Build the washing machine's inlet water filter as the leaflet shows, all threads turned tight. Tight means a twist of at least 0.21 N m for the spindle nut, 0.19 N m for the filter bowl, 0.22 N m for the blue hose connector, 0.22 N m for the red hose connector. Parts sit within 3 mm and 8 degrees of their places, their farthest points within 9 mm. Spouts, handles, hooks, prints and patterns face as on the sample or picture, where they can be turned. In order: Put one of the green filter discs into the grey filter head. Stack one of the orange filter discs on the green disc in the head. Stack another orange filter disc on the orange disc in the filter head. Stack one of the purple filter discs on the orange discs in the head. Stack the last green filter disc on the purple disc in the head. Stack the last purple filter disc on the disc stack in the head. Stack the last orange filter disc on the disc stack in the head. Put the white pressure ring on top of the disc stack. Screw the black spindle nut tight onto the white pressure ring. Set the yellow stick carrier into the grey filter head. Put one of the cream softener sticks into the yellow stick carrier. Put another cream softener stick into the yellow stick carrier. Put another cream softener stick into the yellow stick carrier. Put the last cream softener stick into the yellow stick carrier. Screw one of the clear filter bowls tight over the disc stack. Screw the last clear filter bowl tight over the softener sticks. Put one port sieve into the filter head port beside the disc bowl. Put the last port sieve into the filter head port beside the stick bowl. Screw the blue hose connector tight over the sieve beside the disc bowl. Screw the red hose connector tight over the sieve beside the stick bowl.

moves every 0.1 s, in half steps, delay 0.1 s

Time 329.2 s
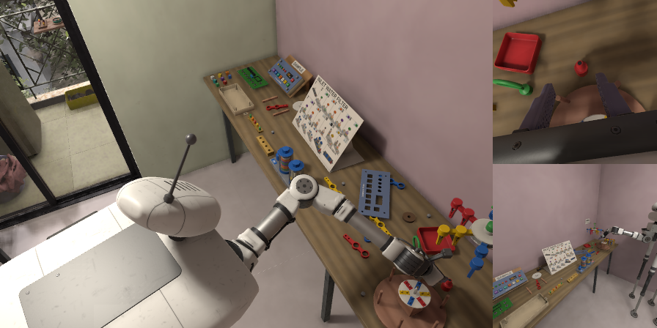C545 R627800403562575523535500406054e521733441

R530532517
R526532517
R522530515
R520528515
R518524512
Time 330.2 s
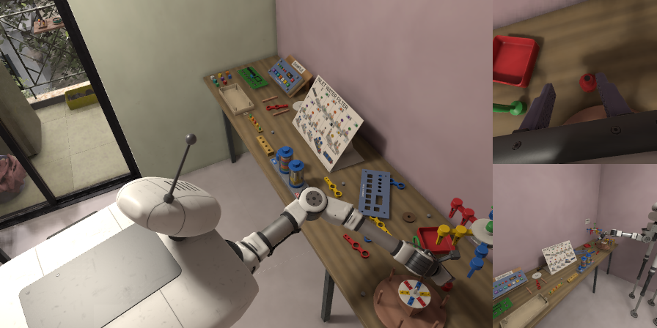C545 R638813409562575524536501407054e526743437

R508518506
R508524506498498502500
R508524506498498504500
R508522506496496508500
R508520504494494514500
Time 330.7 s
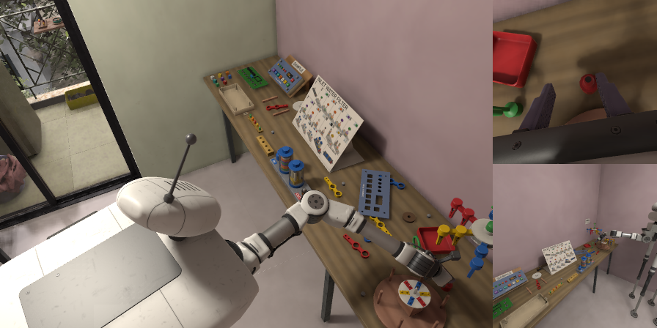C545 R640817411560576524537500407054e527746436

R508518500492494518500
R508518498491494520500
R508516494491492520500
R508518490490494518494
R506518488492496514500
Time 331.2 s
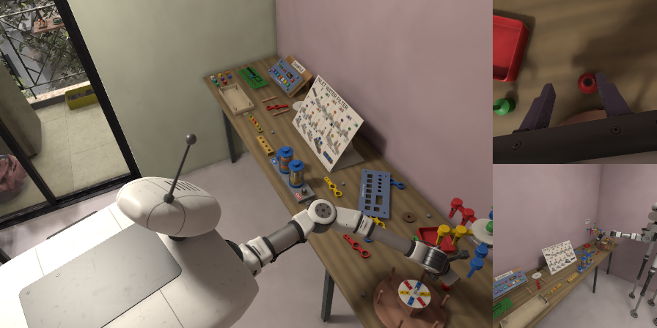C545 R642822410545587521543499410054e533750429

R506514488496498510486
R506514488498500506500
R504514490498500504500
R502508494498500504500
hold
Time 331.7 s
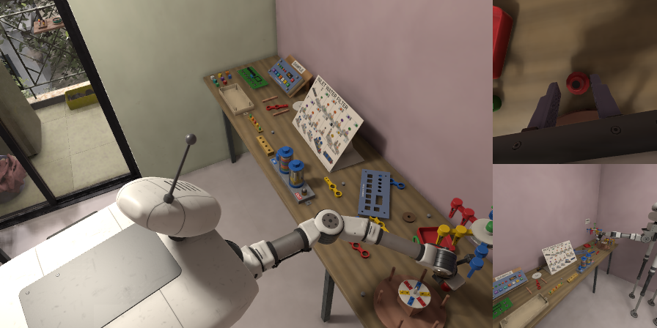C545 R643827407537591518545500410040e537754422

hold
hold
R502500502500500498468
hold
R500500500
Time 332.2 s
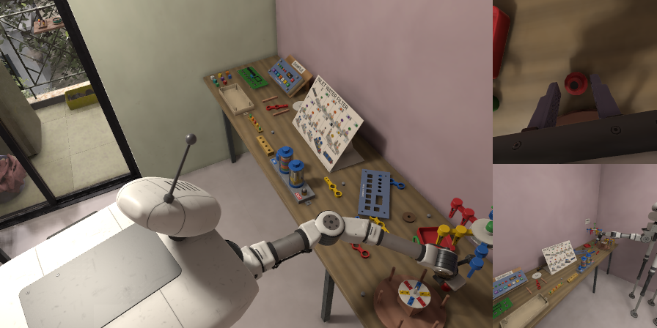C545 R644827407537591517544499410040e537754421

hold
hold
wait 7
R502500500
hold
hold
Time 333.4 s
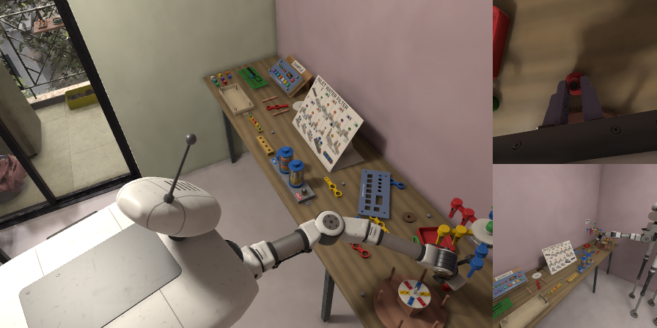C545 R644827407537591517544499410016e537754421

hold
R496492506502500498500
R492484512504500496500
R492480514506500492500
R492480514508502488500
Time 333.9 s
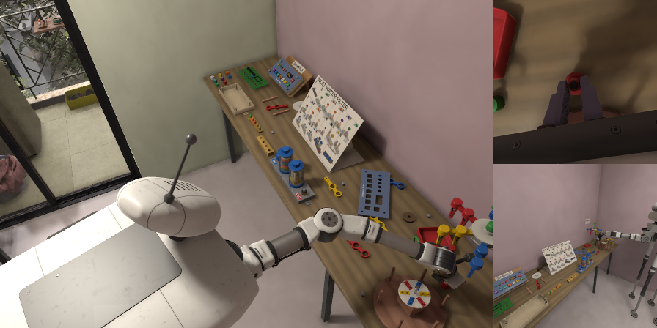C545 R643824409539590519544500410016e536752423

R492482510508506484500
R492480508510508482500e477474535
R492482506509508480500e477476533
R492480502509508480500e479478529
R490480498506506484500
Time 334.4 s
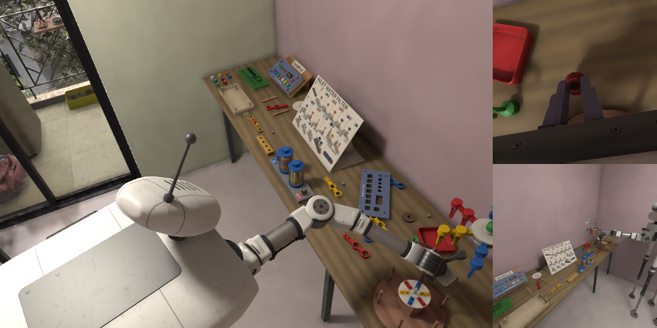C545 R641819411554580524539501408016e531747432

R490476494504504488500
R488472492
R486468490502502496500
R482464488
R476462485
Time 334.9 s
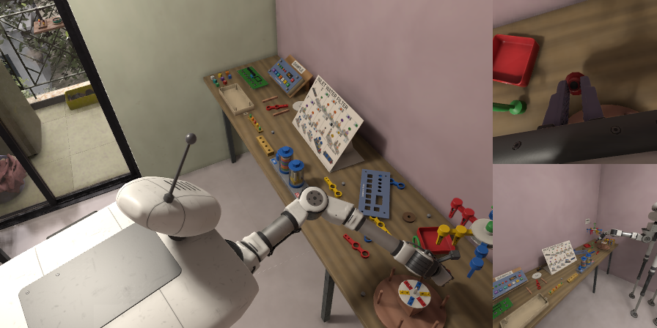C545 R637812409562575524536500407016e526741437

R469460479
R465458477
R463456475
R461456471e482458506
R457452471
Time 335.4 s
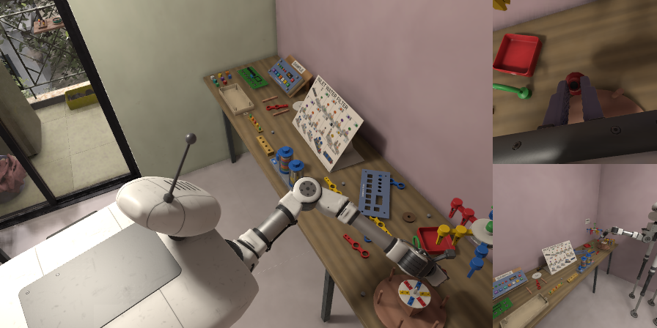C545 R628800403562575524536500407016e522733440

R455448471
R448448481500500502500
R442454501e461482529
R435478544498496504500e443504549
R432502584496492506500e426508560
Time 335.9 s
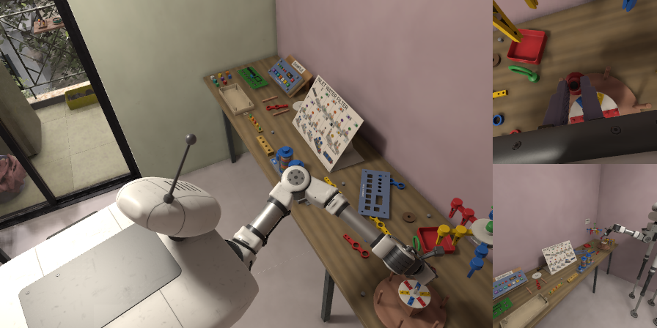C545 R614787400562575525536501407016e515723444

R431512604496490508500
R431514606496490508500
R431514604498492508500
R431514604498492508500
R431514604496490506500e409496530
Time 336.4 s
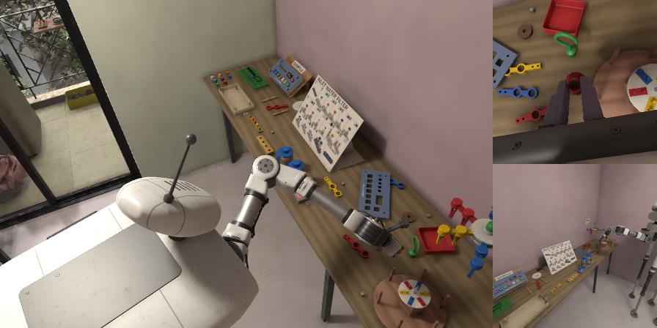C545 R595790427554580527544501410016e492724459

R431514604496490506500e409496524
R431512604496492506500e410496518
R431512604496492508500e414500514
R429512604498490508500
R429514604496490506500
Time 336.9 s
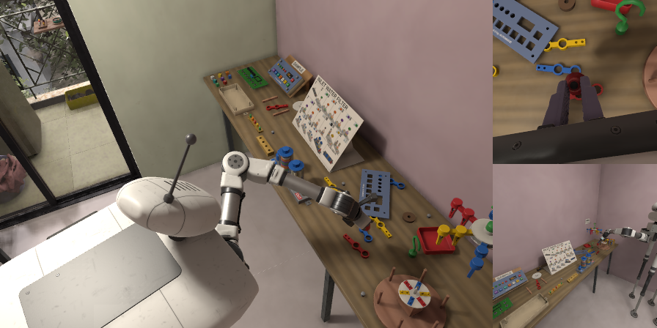C545 R576794455547584528551500414016e467724465

R431514604496490506500
R431512604496490506500
R429512602496492506500
R429512602496492506500
R431512604496490506500
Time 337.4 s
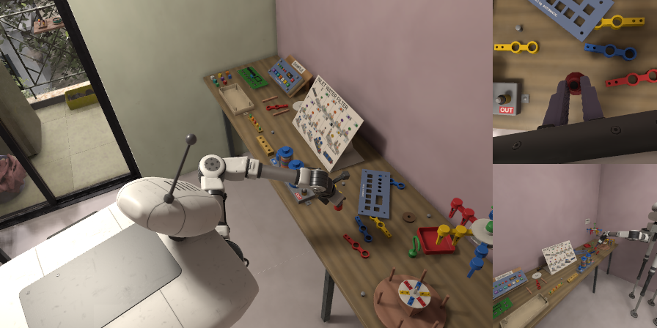C545 R557797483540587528558500419016e447727466

R431512604496490506500
R431512602496492506500
R429512602496492506500
R431514600498490506500
R438518590498490506500
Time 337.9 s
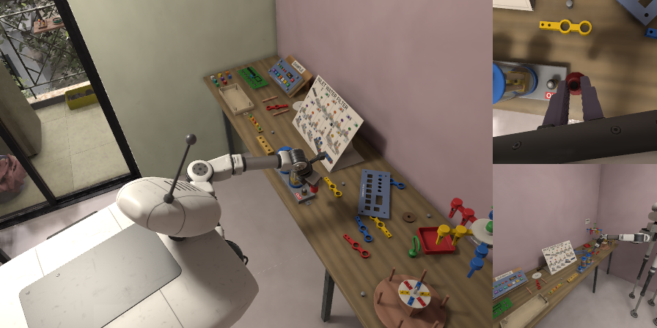C545 R538800512533590528565500424016e436731465

R461530555
R487540520
R500528502500500500500
R502510500
R500500500
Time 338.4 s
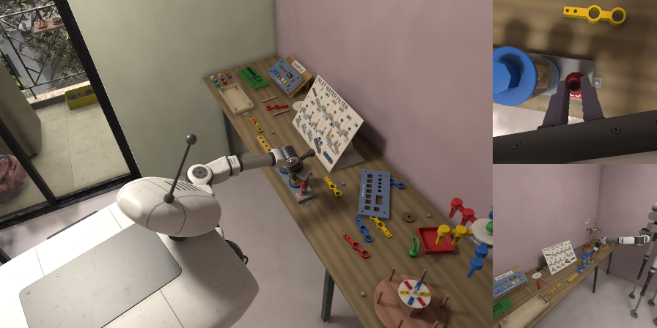C545 R531808521530591528567500426016e434737466

hold
hold
R500506500
R500512500
R500516500
R500516500
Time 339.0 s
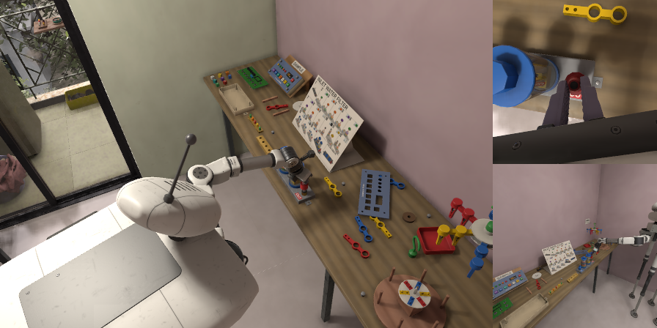C545 R531809522530591528567500426016e434737466

R500516500502500498500
R500516500
R500516500
R500516500
R500516500
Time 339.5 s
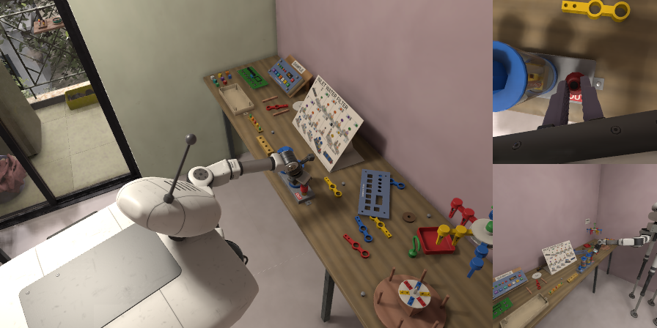C545 R531814522531591528567500426016e434740466

R500514498500502498500
R500508498
R500502500
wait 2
R500502500
R500504500
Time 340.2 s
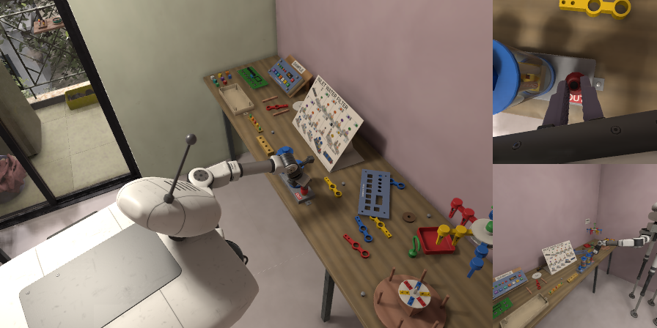C545 R531816521532591528567500426016e434741466

hold
R500500500500500500512
hold
hold
hold
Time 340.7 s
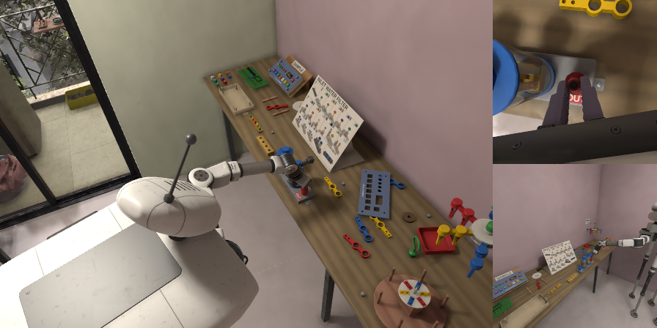C545 R531817522532591528567500426016e434742466

hold
hold
hold
R500500502496498506500
R500500502490498512500
R502500500484500516500
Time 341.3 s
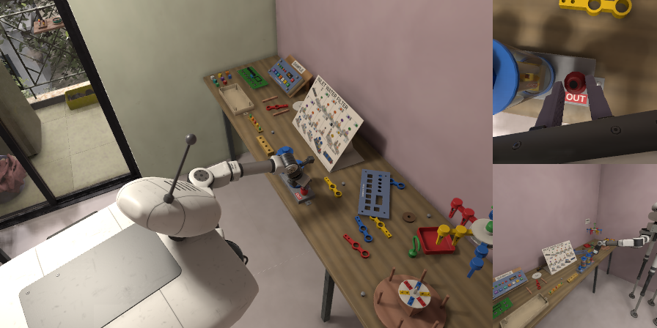C545 R531817522530591527567500426028e435741466

R500500500482500518500
R500498500483500520500
R500498500483500520500
R500498500483500520500
R500498500482500518500
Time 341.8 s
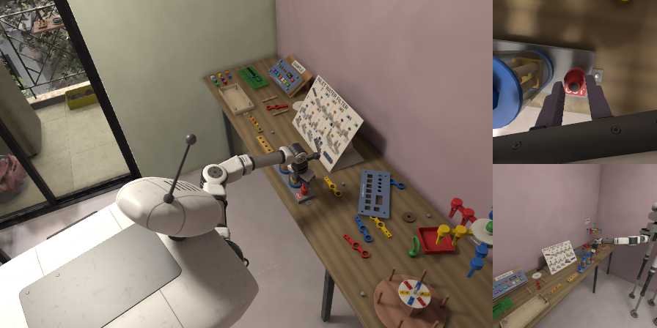C545 R531816522513598512567500426028e448740469

R500498500484500516500
R500498500488498514500
hold
R500500498498500502500
hold
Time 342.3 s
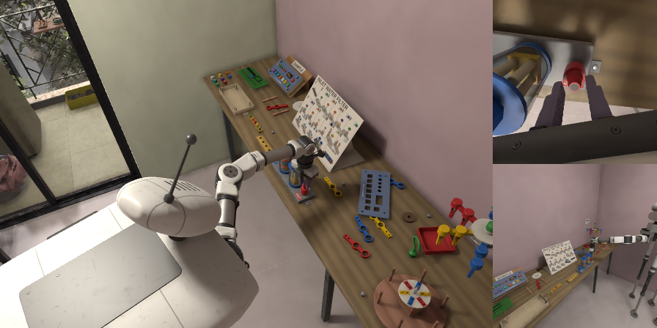C545 R531816522500600500567500426028e459741469

R500500500500500500480
hold
hold
hold
hold
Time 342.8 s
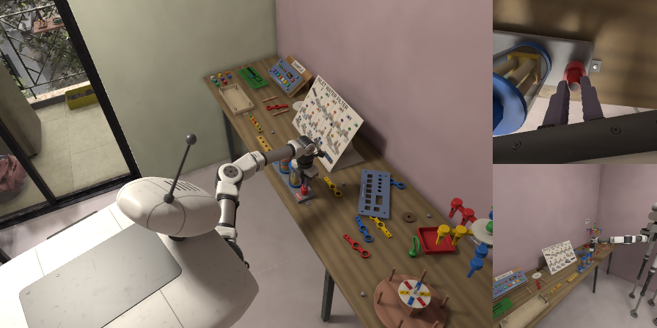C545 R531816522500600500567500426016e459741469

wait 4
R500502500500508500500
R500504500500550500500
R500502500500594500500
R502502500500614502500
R502502500500616502500
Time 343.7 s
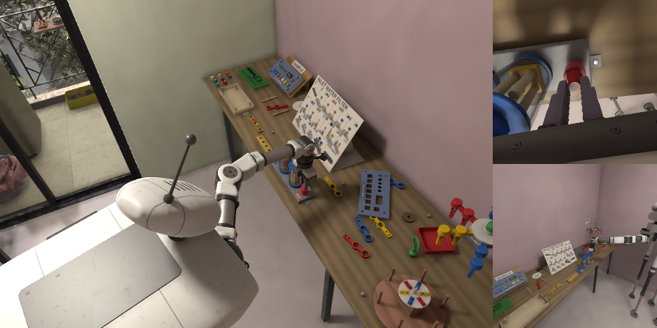C545 R531816522500600500537500407015e459742469

R502502498500616502500
R502502498500618502500
R502502498500618502500
R500502498498618502500
R500502498498618502500
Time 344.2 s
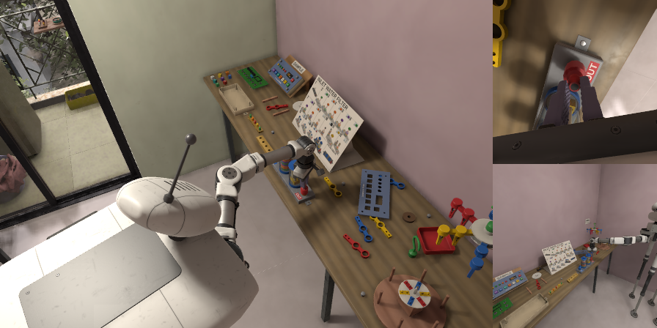C545 R531816522500600501434501425015e458744469

R500502498498618502500
R500500498498618502500
R500500498500618502500
R500500498500618502500
R500500498498608502500
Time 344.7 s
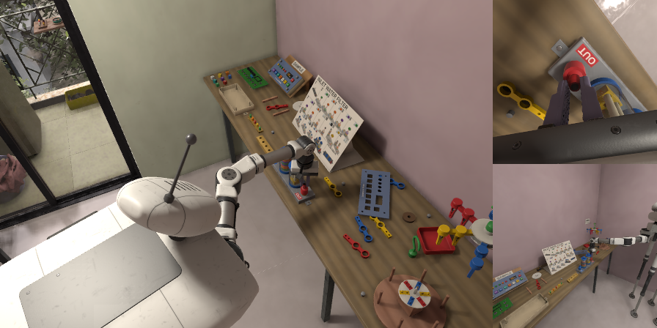C545 R531816522500600501403500525015e458746469

R500500498498568502500
hold
R500500498500504500500
hold
R500500498500500500513
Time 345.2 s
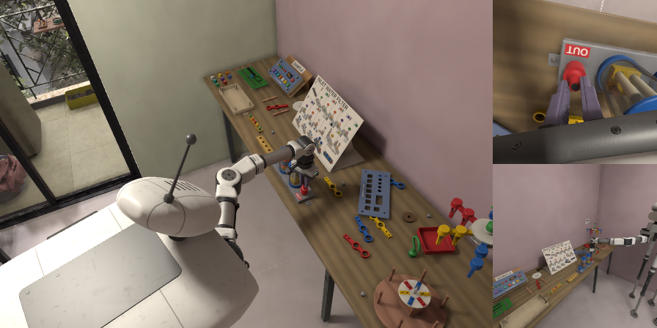C545 R531816522500600500429500571015e458747470

hold
hold
hold
hold
R498500500
R498500500500490500500
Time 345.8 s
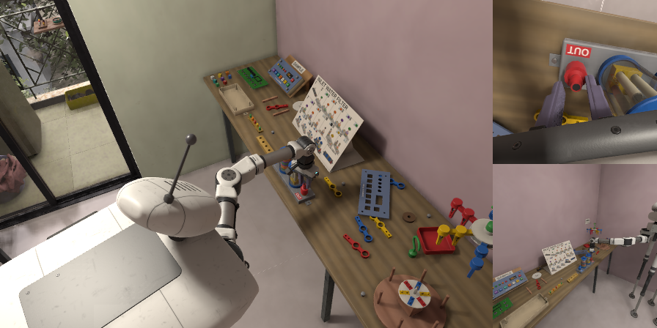C545 R532816521500600500429500571028e458747470

R500500500500450500500
R500500500500408500500
R500500500500386498500
R500500500500382498500
R500500500500382498500
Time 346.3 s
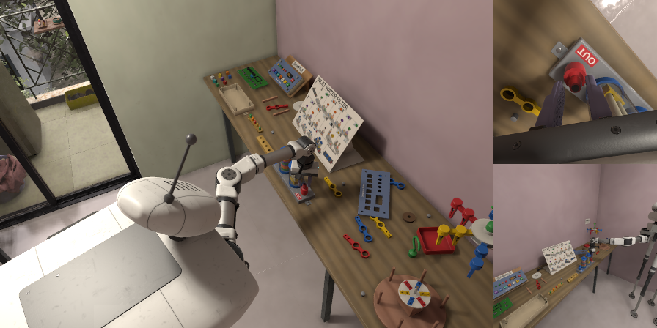C545 R531816521500600500400500509028e458746469

R500500502500382498500
R500500500500382498500
R500500500500384498500
R500500500500384498500
R500498500500382498500
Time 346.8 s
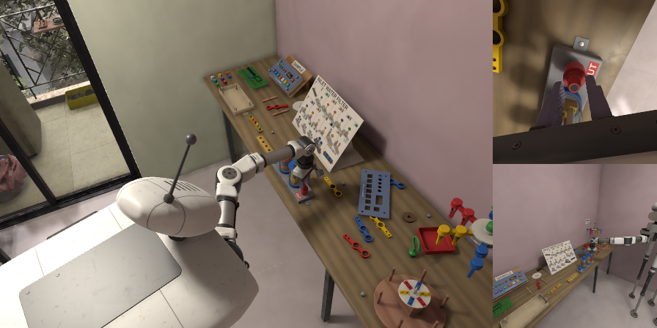C545 R531816521500600500447500415028e459744469

R500498500500382498500
R500500500500382498500
R500502500500382498500
R500500500500382498500
R500498500500382498500
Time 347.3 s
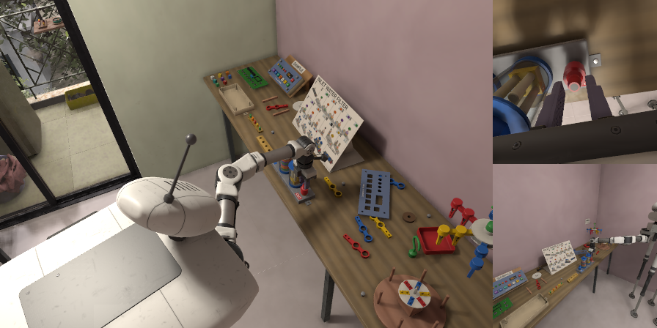C545 R531816521500600500552500415028e459742469

R500500500500382498500
R500500500500384498500
R500500500500384500500
R500500500500382500500
R500500500500382498500
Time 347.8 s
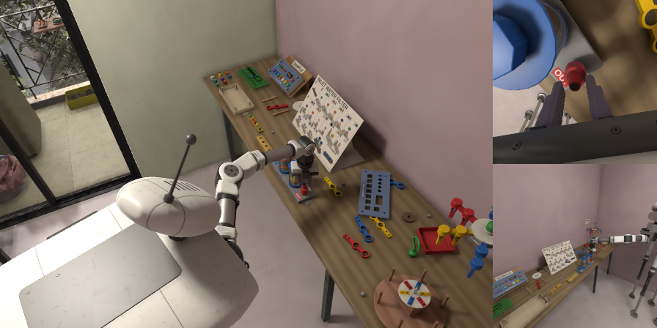C545 R531816521500600500600500508028e460740469

R500500500500382498500
R500500500500382498500
R500500500500382498500
R500500500500382498500
R500498500500382498500e510480498
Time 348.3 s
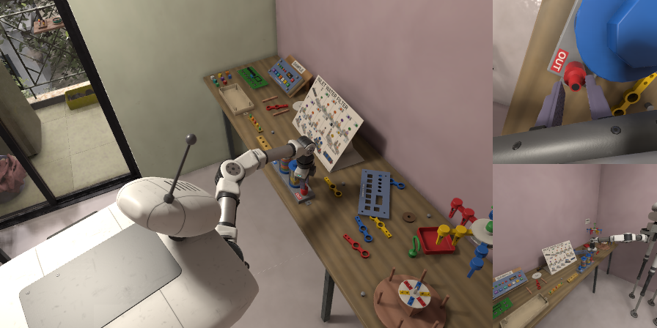C545 R531816521500600500537500593028e461737469

R500500500500392498500
R500500500500432500500
R500500500500476500480
R500500500500496500500
hold
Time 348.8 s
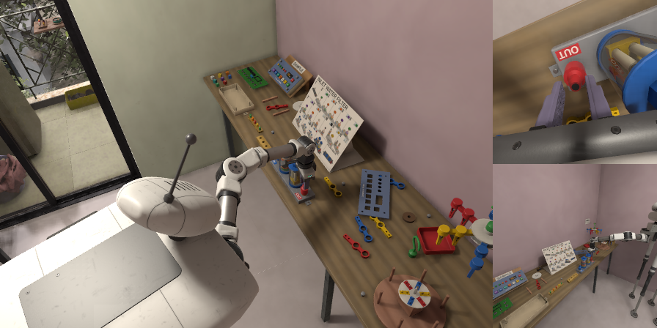C545 R531816521500600500474500597028e462733468

hold
hold
hold
R500500500500508500500
R500500500500550500500
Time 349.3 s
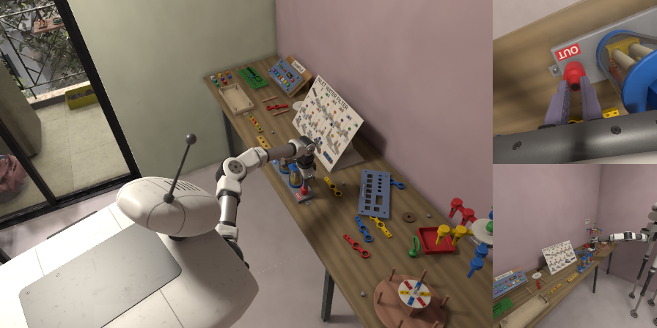C545 R531816522500600501475499597015e462733468

R500500500500594502500
R500500498500614502500
R500500498500616502500
R500500498500618502500
R500500500498618502500
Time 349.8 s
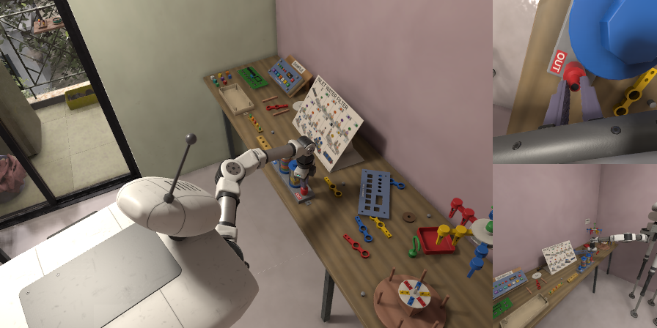C545 R531816522500600501561499580015e461736468

R500502500498618502500
R500502498500618502500
R500502498500618502500
R500502498500618502500
R500502498500618502500
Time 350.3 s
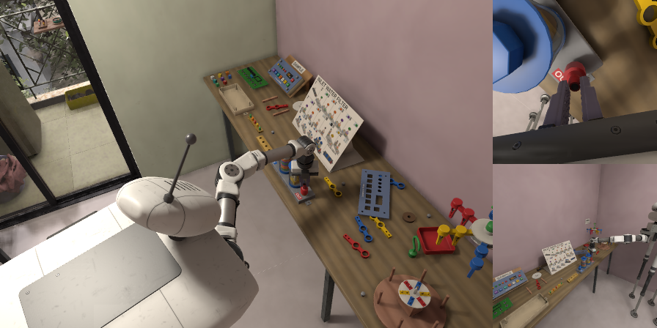C545 R531816522500600500598500481015e460739469

R500502498498618502500
R500502498498618502500
R500502498500618502500
R500502498500618502500
R500502498498618502500
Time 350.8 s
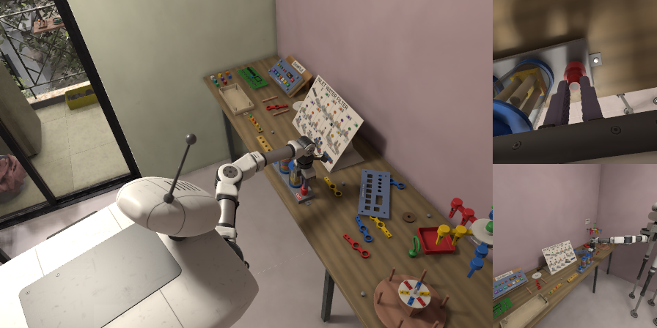C545 R531816522500600501527501404015e459742469

R500502498498618502500
R500502498500618502500
R500502498500618502500
R500502498498618502500
R500502498498618502500
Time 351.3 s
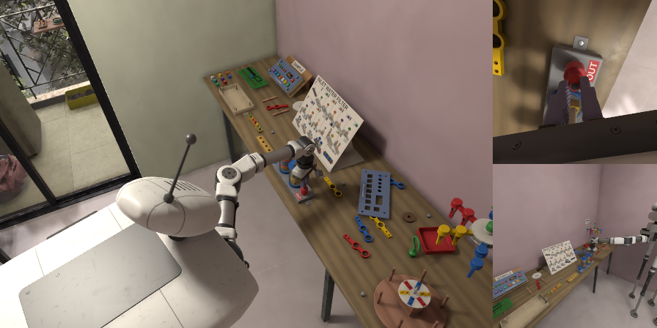C545 R531816522500600501426501433015e458744469

R500502498500618502500
R500502498500618502500
R500502498500618504500
R500502498500618504500
R500502498498610502500
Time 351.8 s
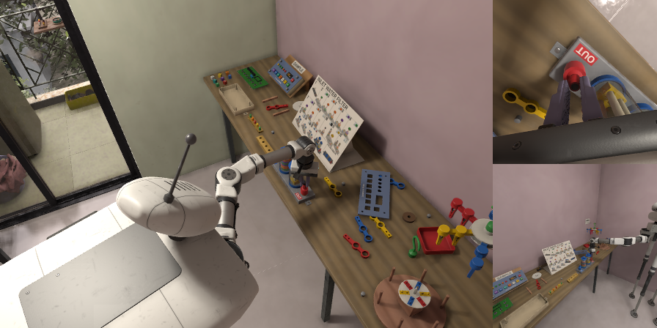C545 R531816522500600501407500536015e458746470

R500502498498570500500
R500502498500526500500
hold
hold
R500502498498498502513
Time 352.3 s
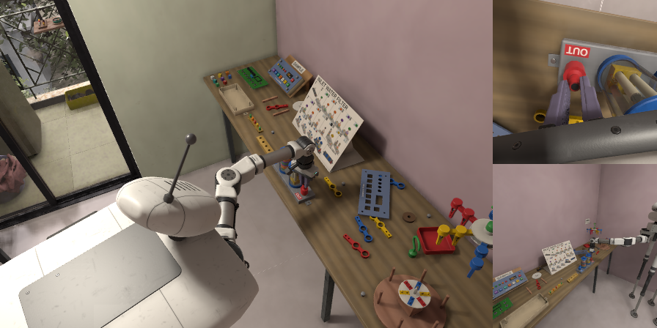C545 R531816522501600501430500571015e458747470

hold
R500502498500500500500
hold
hold
hold
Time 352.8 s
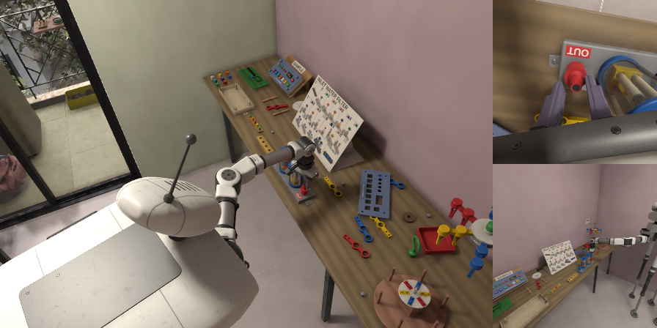C545 R531816521500600500430500571028e458747470

R500500502500472500500
R500500502500426500500
R500500500500394498500
R500500498500384498500
R500500500500382498500
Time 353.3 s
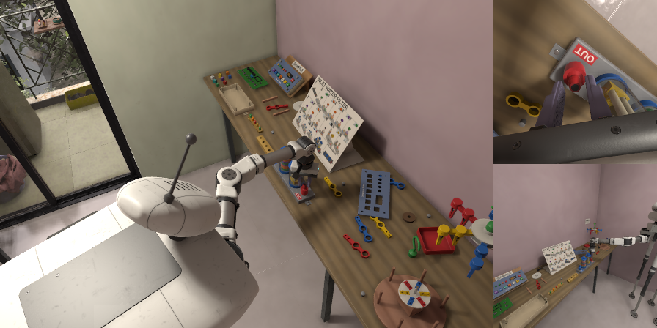C545 R531817521500600500402500521028e458746469

R502500500500382498500
R500500500500382498500
R500500500500382498500
R500500500500382498500
R500500500500382498500
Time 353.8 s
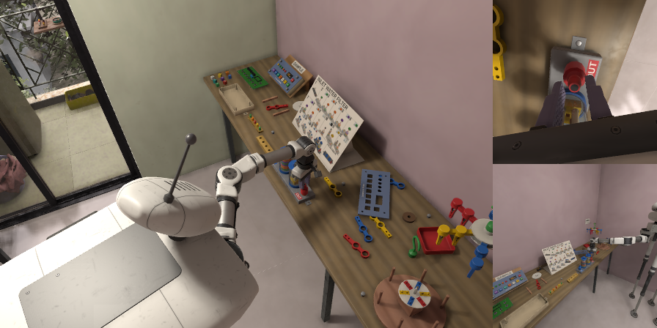C545 R531817521500600500438500422028e459745469

R500500500500382498500
R500500500500382498500
R500500500500382498500
R500500500500382498500
R500500500500382498500
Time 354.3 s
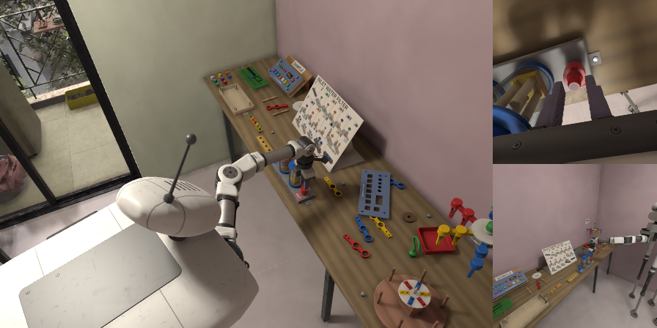C545 R531817521500600500542500409028e459743469

R500500500500382498500
R500500500500384498500
R500500500500384500500
R500500500500382500500
R500498500500382498500
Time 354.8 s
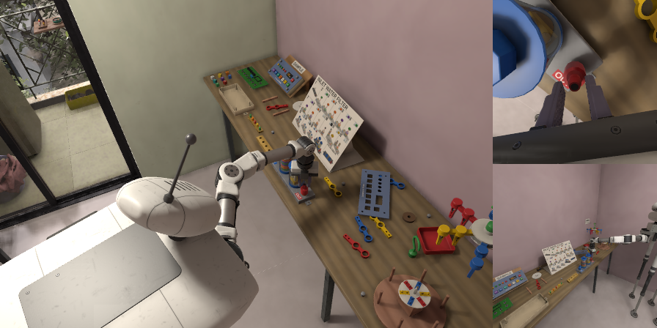C545 R531817521500600500600500497028e460740469

R500498500500382498500
R500500500500382498500
R500500500500382498500
R500500500500382498500
R500500500500382498500
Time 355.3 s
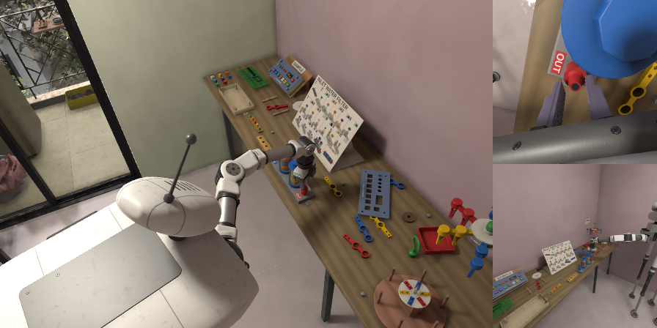C545 R531817521500600500547500588028e461737469

R500500500500382498500
R500500500500408500500
R500500500500456500500
R500500500500490500480
hold
